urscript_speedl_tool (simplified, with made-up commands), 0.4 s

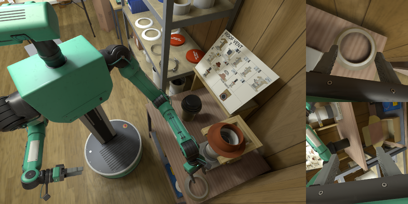R -401 891 154, 87 44 24, -43 90 -8, 68. L 238 935 133, 33 81 -49, -83 0 -56, 68. Base. Camera 1813, -1 83 55, 100 1 0

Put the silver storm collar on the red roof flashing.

right: speedl(in_tool([0.000, 0.000, -0.001, 0.00, 0.00, 0.00]), a=5)
right: rq_move(97)
left: speedl(in_tool([-0.078, 0.013, 0.151, 0.03, -0.02, -0.08]), a=5)
left: rq_move(97)
set_base([0.000, 0.000, 0.000])
